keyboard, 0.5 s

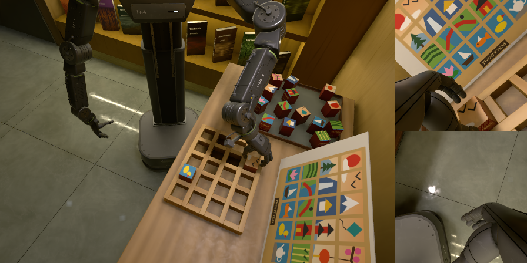R -445 1059 765, 63 61 48, -40 78 -48, 81, tips 13 -10 103, 18 89 104, 3 90 105, -11 90 102, -24 88 86. L 220 674 378, 0 100 0, -92 0 39, 45, tips 13 -9 105, 20 -67 106, 6 -67 106, -8 -36 47, -19 -35 43. Base. Camera 1608, 4 81 59, 100 -4 0

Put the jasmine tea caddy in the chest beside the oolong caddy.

L> d86 r17 w63 e14 z7 index 0 -2 0 middle 0 -2 0 ring 0 1 7 little 0 2 4
